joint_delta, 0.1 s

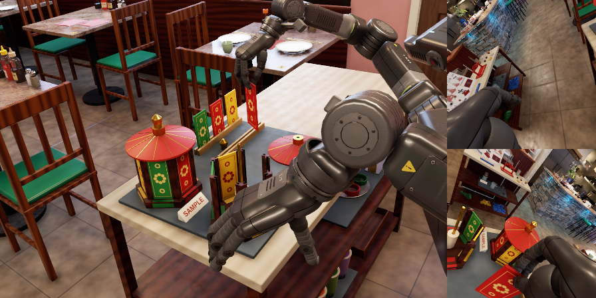R joints 145 63 -107 91 114 -70 -3, 517 -307 300, 9 7 -99, 84 53 12, 0, tips 15 42 124, 24 54 125, 6 55 125, -10 42 56, -22 42 51. L joints 14 120 29 101 114 -79 25, 410 379 345, 0 0 -100, -100 0 0, 96, tips 15 12 123, 21 -106 124, 4 -106 125, -13 -107 122, -28 -104 102. Torso joints 193. Base. Camera 360 788 748, 19 -84 -51, -98 -18 -8

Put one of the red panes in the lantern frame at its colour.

R478455543492556497455500t507543471i495477487m498478486r500500500l501499501 B500500500
